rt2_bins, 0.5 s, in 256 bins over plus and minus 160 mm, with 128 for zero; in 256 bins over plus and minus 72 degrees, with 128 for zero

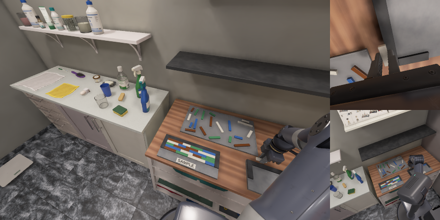R 509 -176 879, 0 1 -100, -100 -6 0, 15. Base. Camera 17 186 1535, 67 29 -68, 40 -92 0

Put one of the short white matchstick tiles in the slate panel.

0 92 61 118 128 128 126 255 128 128 128
